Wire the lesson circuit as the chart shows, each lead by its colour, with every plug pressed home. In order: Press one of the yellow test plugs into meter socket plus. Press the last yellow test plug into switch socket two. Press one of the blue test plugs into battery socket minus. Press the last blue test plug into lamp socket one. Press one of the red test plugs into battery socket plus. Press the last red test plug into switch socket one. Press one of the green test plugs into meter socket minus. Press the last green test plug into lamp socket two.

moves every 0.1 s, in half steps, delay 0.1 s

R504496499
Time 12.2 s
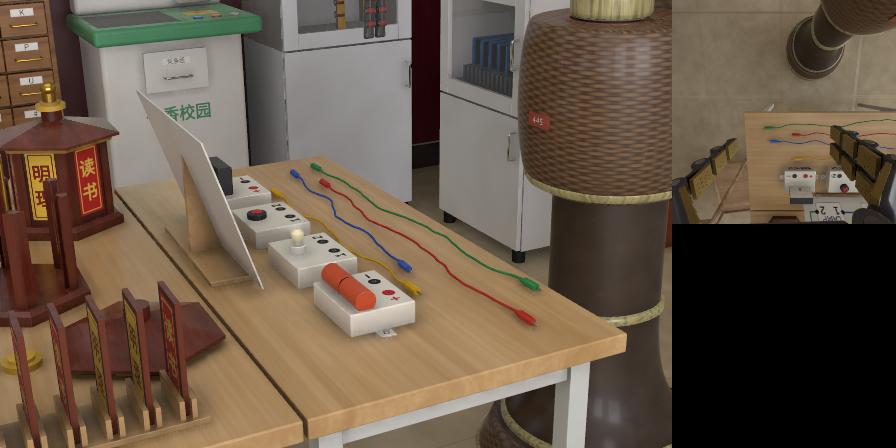C520 R509583759501600500547500411132e579436747

R502500499
R502512499e496518500
R502528499e496536500
R504542499e496546500
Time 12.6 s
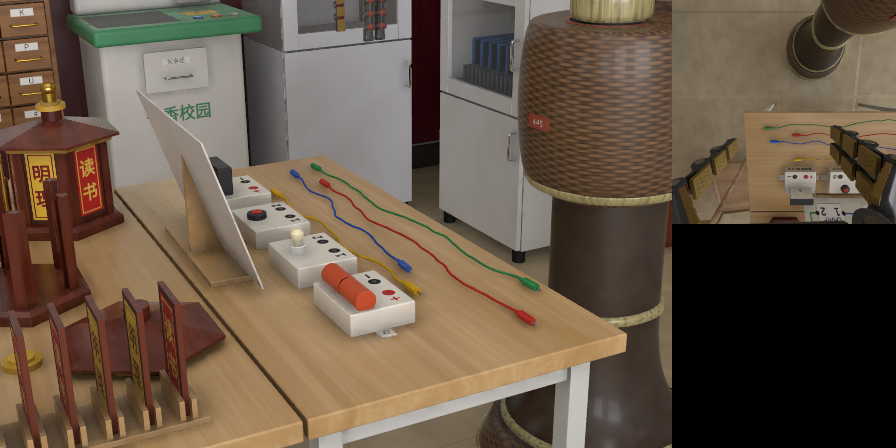C520 R509586759501600500547499411132e578438747

R504548499e491550499
R504548499e491548499
R504542499e494546500
R503536501e496544500
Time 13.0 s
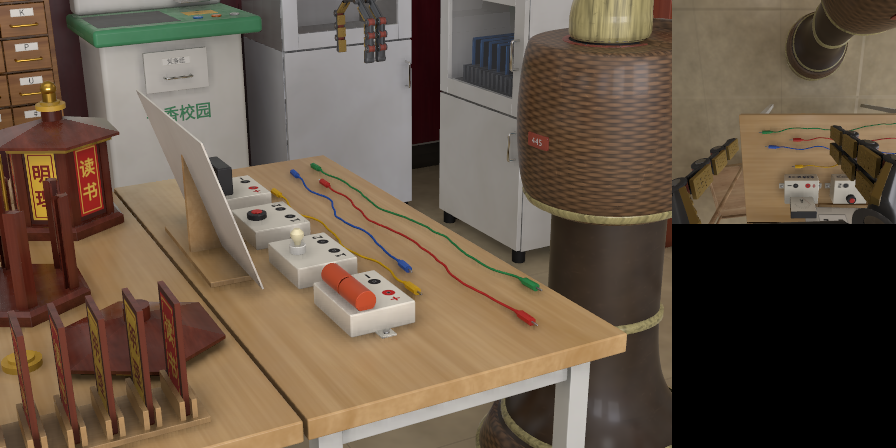C520 R509596758501600500546499411132e578448748

R504538500e496544500
R504536499e496544500
R504536499e496544500
R502534499e496542500
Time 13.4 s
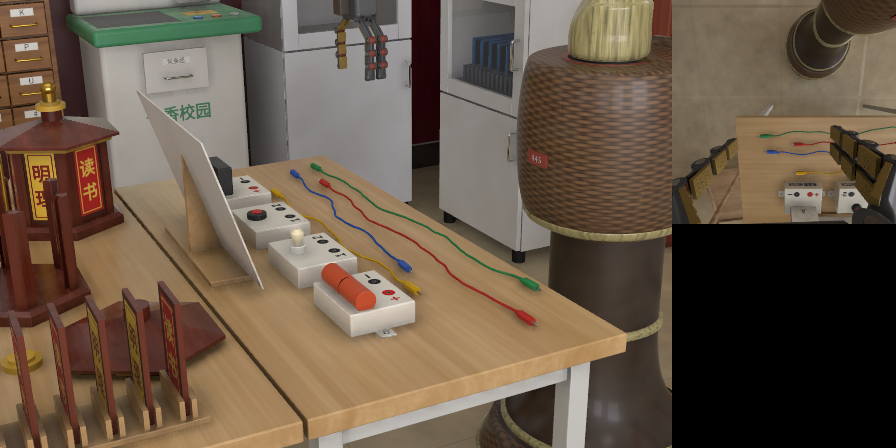C520 R509605759501600500546499411132e578457748

R502528499e499538498
R502516499e502528499
hold
hold
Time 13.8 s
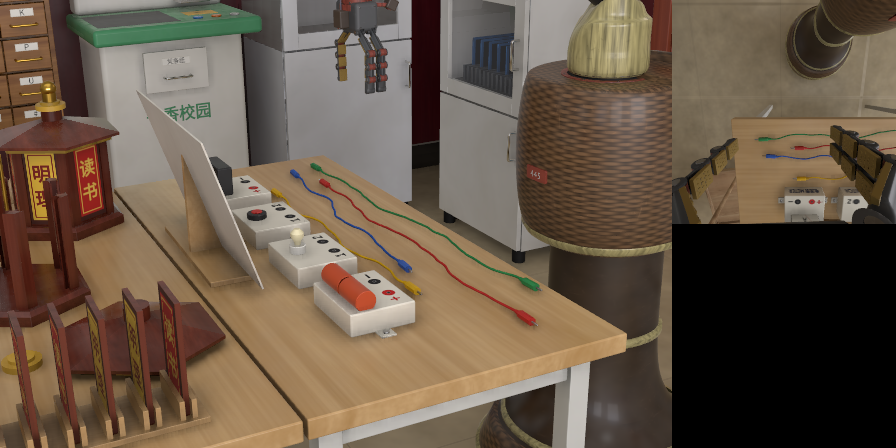C520 R509611759501600500547499411132e578464747

hold
hold
hold
R491502486501512502460
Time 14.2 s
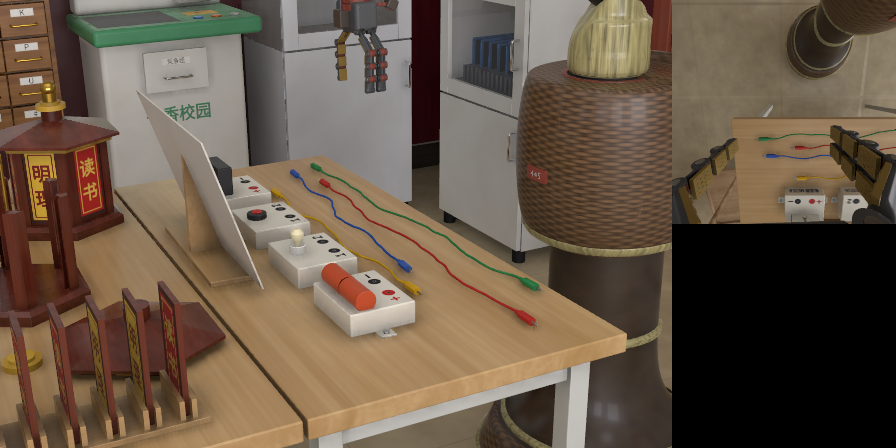C520 R509611759501600500546499411132e579464747

R477508473501528502460
R458516452501544502460
R442520439501556504500
R432524429500560506460
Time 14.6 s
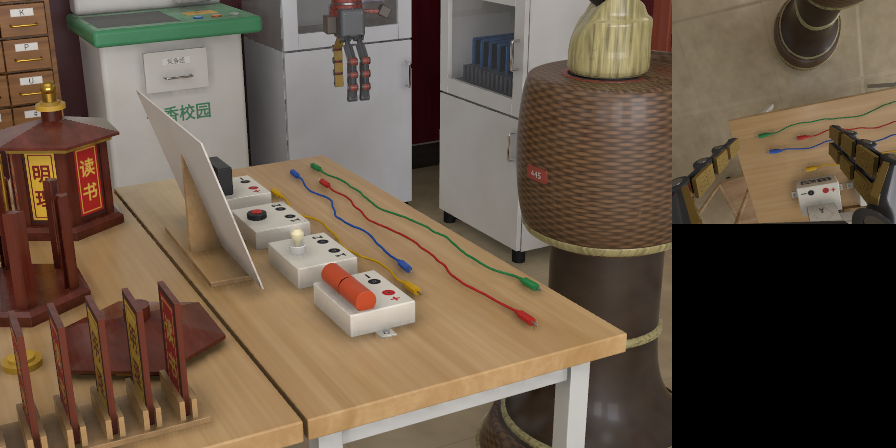C520 R502614751500600501523501403127e574467745

R432524428500562506460
R431524426500564506460
R431522426500564506460
R431524426500564506460
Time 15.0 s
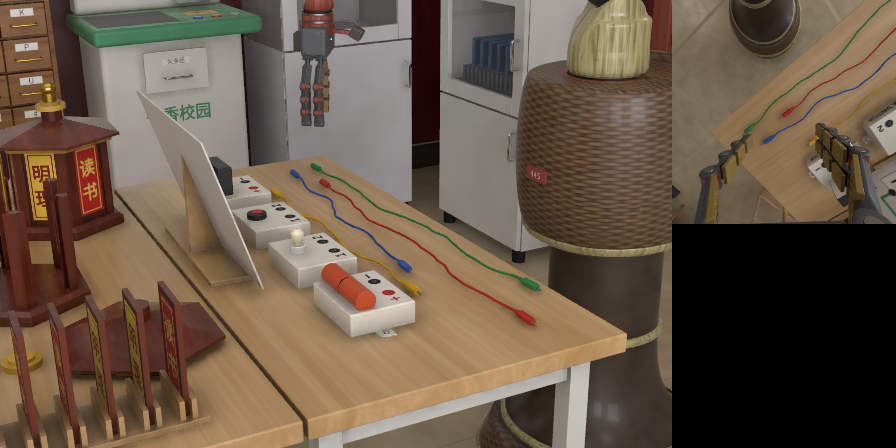C520 R486620736498600503475502403093e563475737

R432526428500564506460
R436538434500564506460
R447550445500562506460
R470564466500558506461
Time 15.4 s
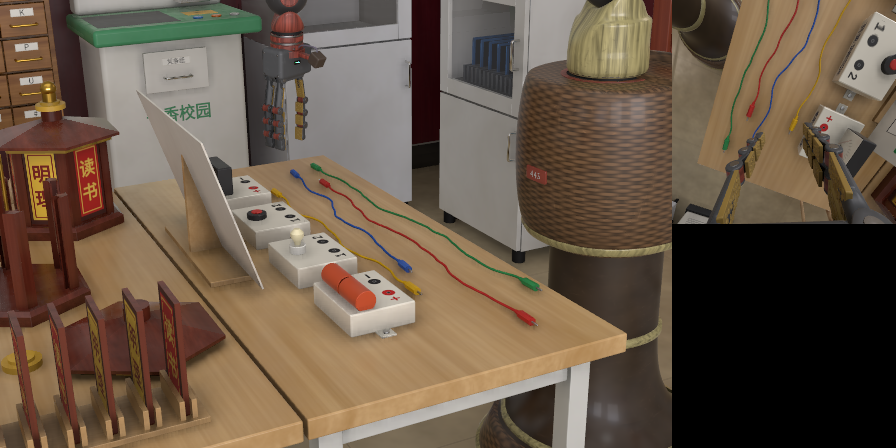C520 R471628721497600506433503426056e552486728

R491570488500552506500
R504564500500538504500
R505548502500524504500
R503532501499512503500
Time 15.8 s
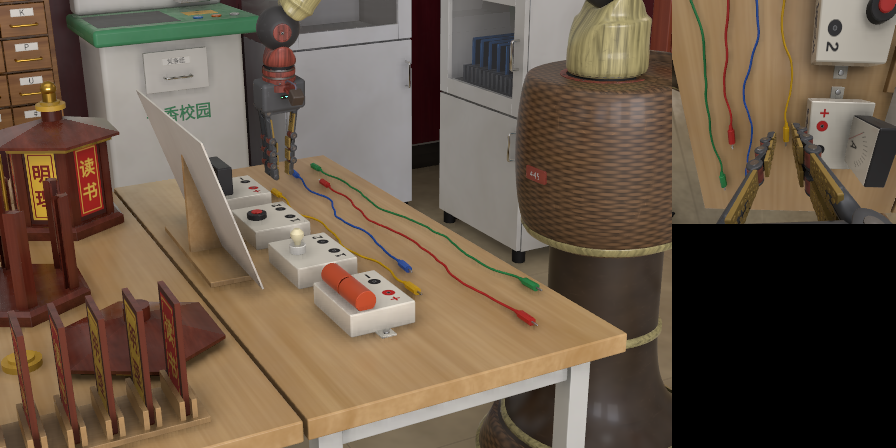C520 R469642718497600508412501453022e545497724

R502520499
R502508499
hold
hold
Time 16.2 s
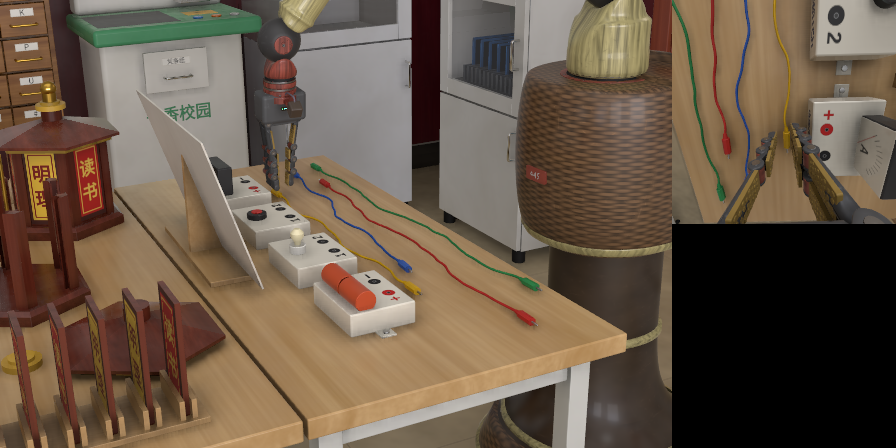C520 R469647718496600508410500456022e543501724

hold
hold
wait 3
R504494500
hold
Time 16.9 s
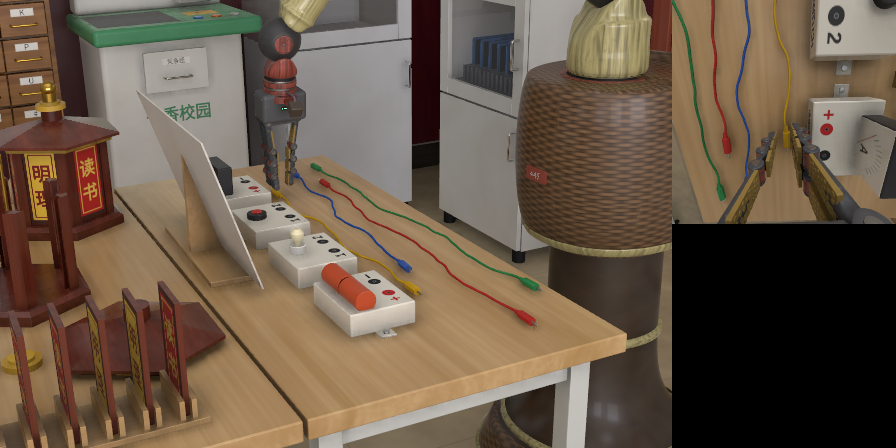C520 R469647718496600508410500455022e543501724

hold
hold
R497508499
R493518498
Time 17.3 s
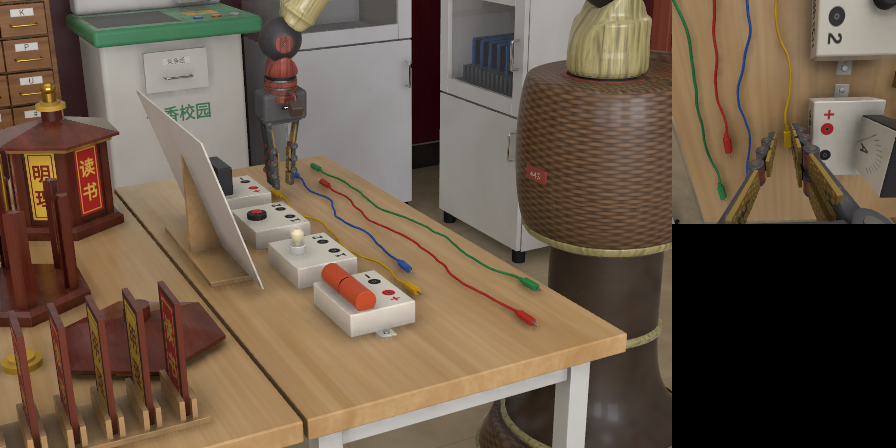C520 R469646718496600508410500455022e543500724

R496522500
R500516500
R504514500
R502510499
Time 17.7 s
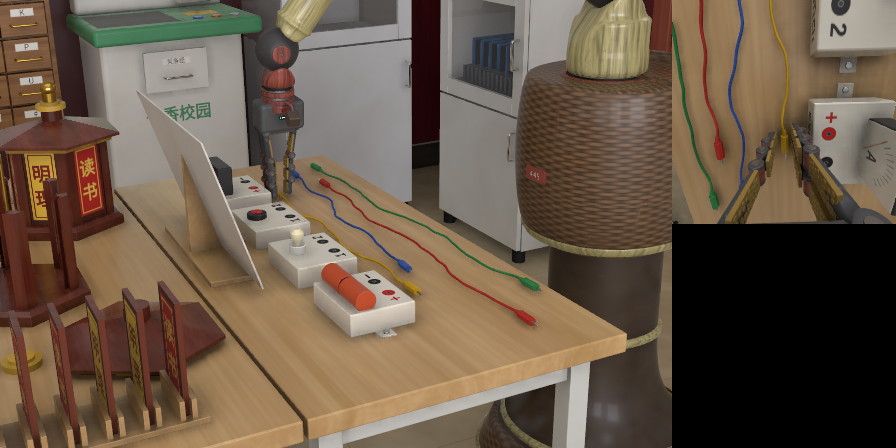C520 R468651718497600508410501456022e541504724

R502504499
R502498499
R502498499500500500478
hold
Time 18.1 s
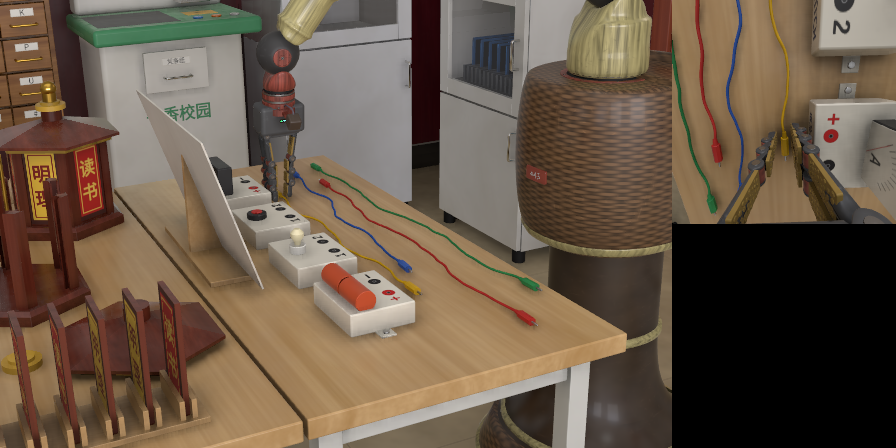C520 R468653718496600508410500455022e540505724

hold
hold
hold
hold
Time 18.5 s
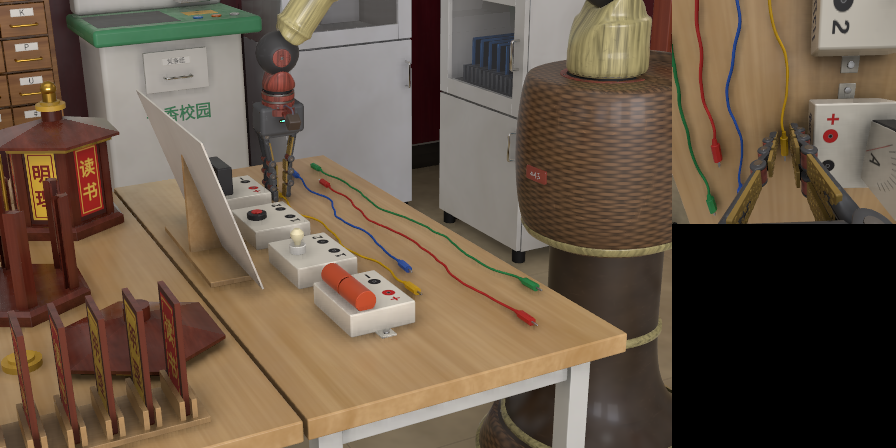C520 R467653718497600508410500456015e540506724

hold
hold
hold
hold
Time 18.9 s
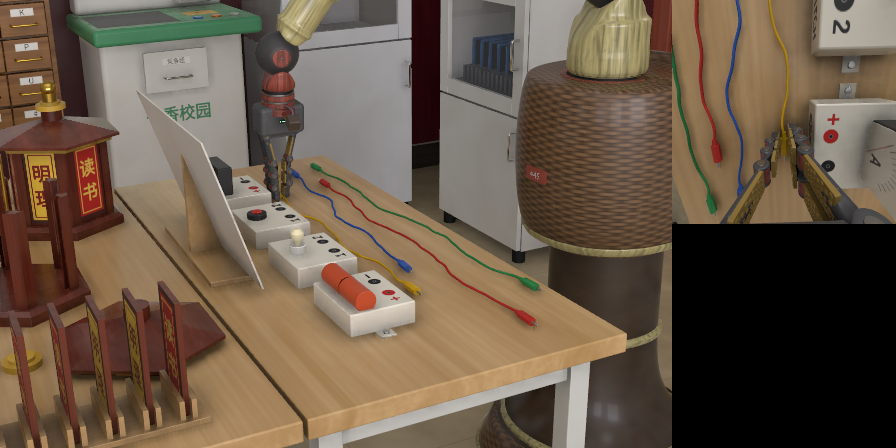C520 R468653718497600508410500455012e540506724

R503490501
R503484501
R502474499492502501500
R503468497482506498500
R504464499466512496500
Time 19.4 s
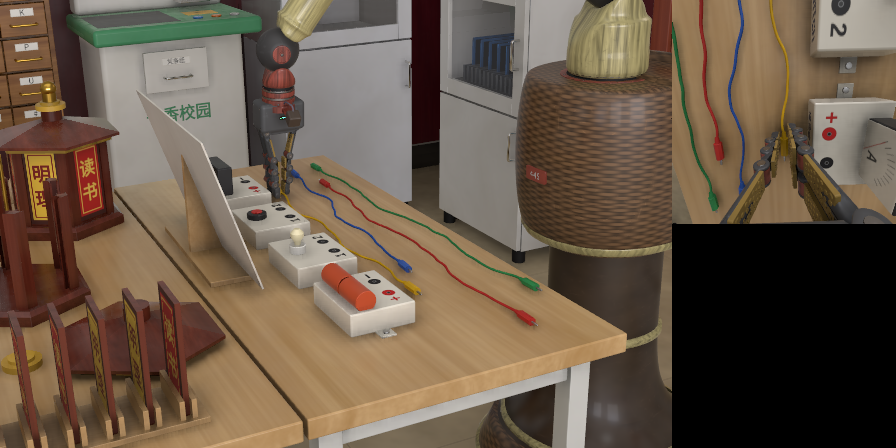C520 R468651718496600506410499456012e541504725

R503466501453518494500
R495466504445520495500
R489466506440522495500
R488468507438522496500
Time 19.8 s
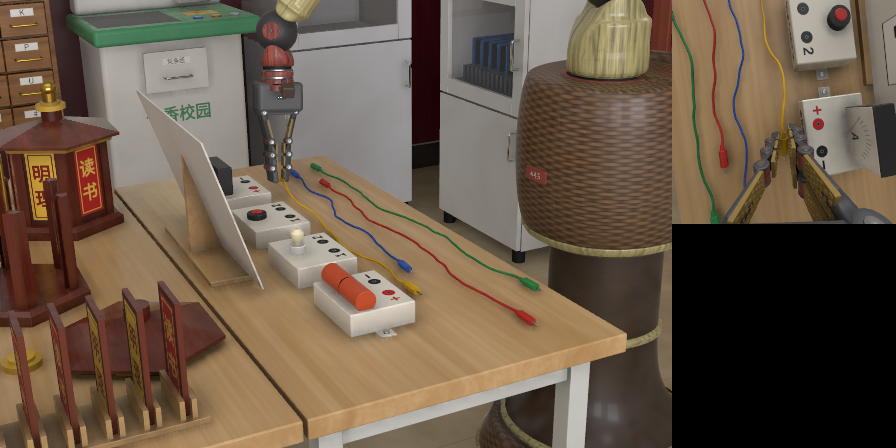C520 R467644718498597476406491468012e542501736

R486468509438522496500
R486466509441522497500
R488468507441522497500
R485470501438522496500
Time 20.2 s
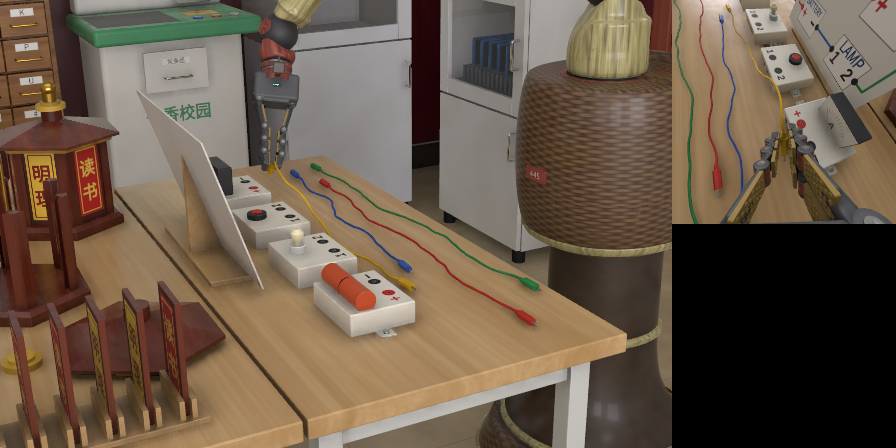C520 R464637720494578438402485490012e540507752

R483474496438520496500
R484486485441522497500
R488498475441522497500
R495502470443520496500
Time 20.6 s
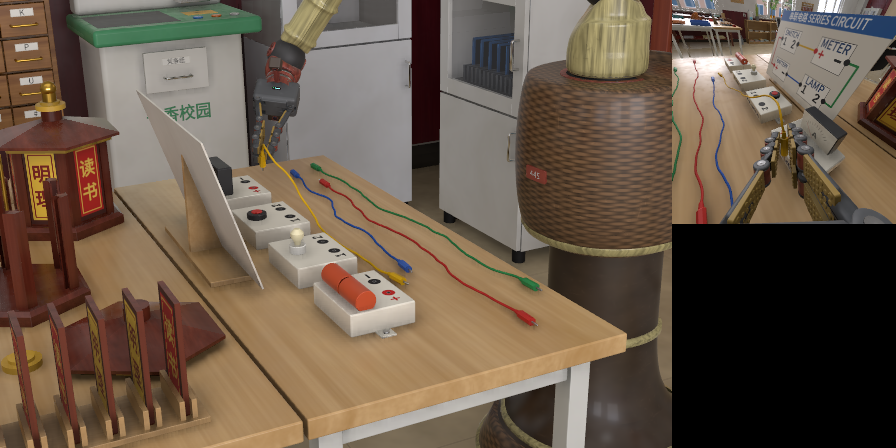C520 R460633719484546412401489512012e537520763

R497504475449518496500
R497502482463514497500
R499500485476510498500
R500498489
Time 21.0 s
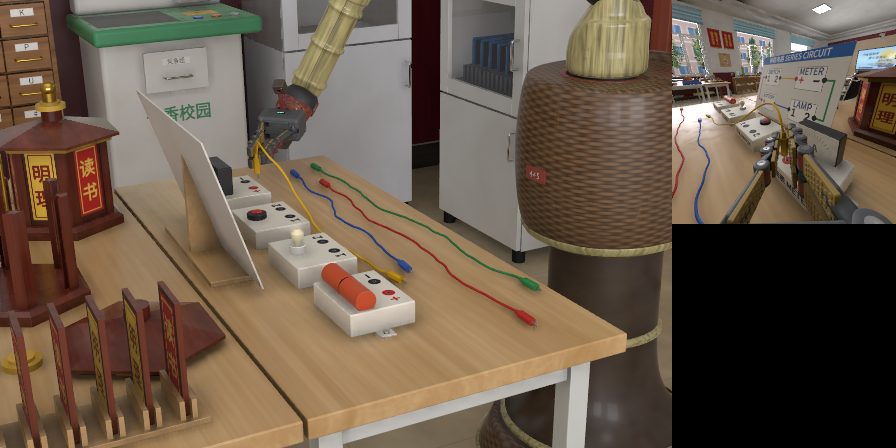C520 R458634714474514405404498526012e533537765

R503500492
hold
hold
hold
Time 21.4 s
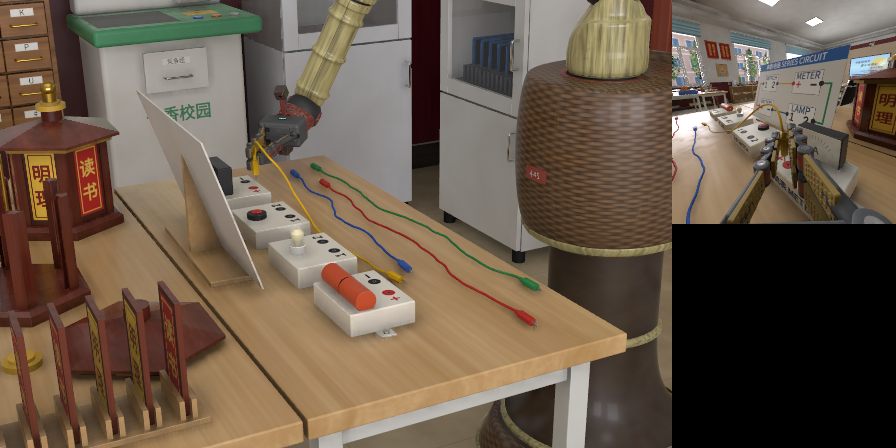C520 R458635713471509405404500529012e533540764

hold
hold
hold
hold
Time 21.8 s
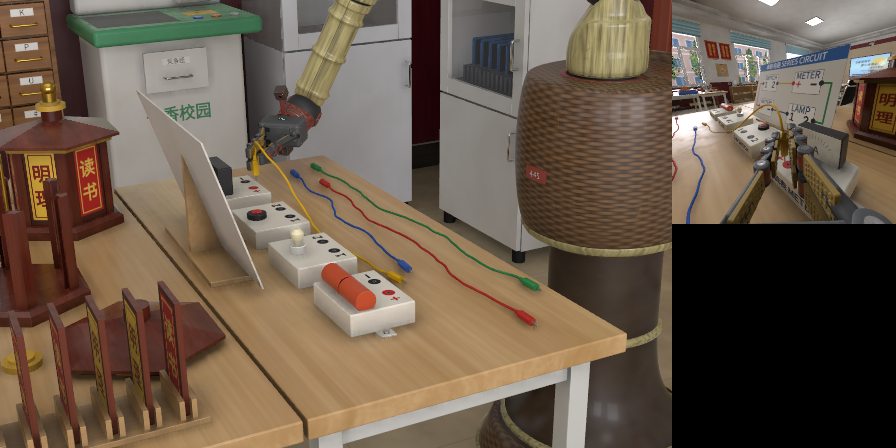C520 R458635713471509405404500529012e533540764

R496500495498500501500
R491506493
R493508494
R499506496
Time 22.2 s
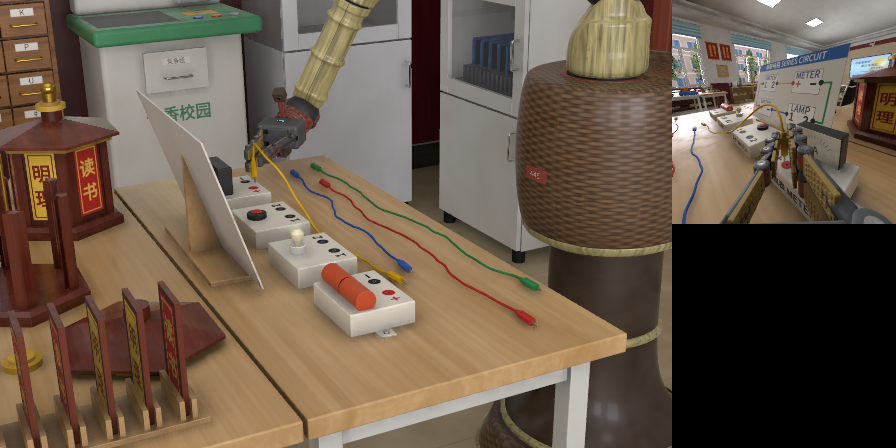C520 R457636712472508404404500528012e532542764

R504506499
R504506499
R502506499
R502506499
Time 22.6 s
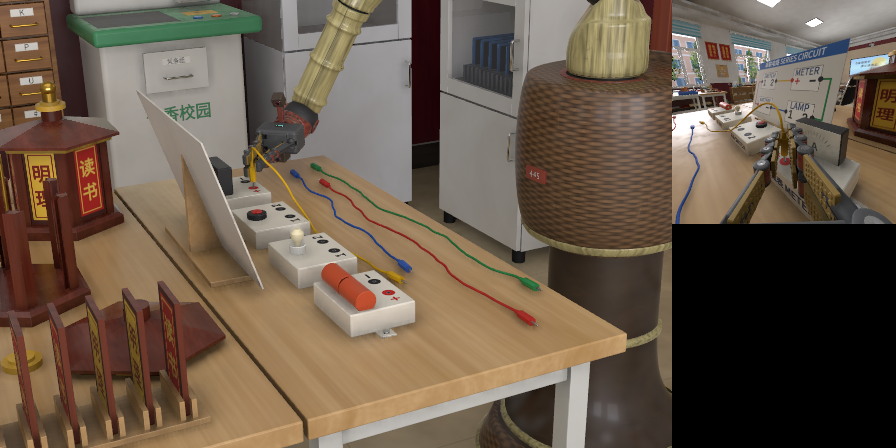C520 R456638712472508405404500529012e532544764

hold
hold
R504500499
hold
